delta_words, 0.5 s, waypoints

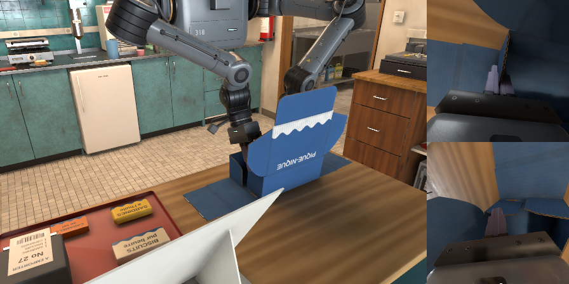R 102 438 794, 24 90 -36, -48 43 77, 0. L 301 507 933, 23 90 -38, -85 0 -53, 6. Base. Camera 537, -1 41 91, 100 2 0

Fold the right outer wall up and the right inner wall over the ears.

R left 57 up 15 near 13 tipaway 5 ccw 27 tipleft 11 L down 7 away 4 tipnear 1 tipright 1 close 6 B500500500
